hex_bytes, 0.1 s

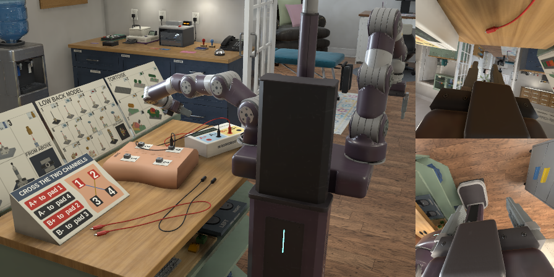R 667 546 1733, 0 100 0, 92 0 -40, 94. L -100 675 2151, 62 53 57, -68 0 74, 30. Base. Camera 1600, 0 35 94, 100 0 0

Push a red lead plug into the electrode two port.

8008008008008008000008B682187C817831814ADC800800800
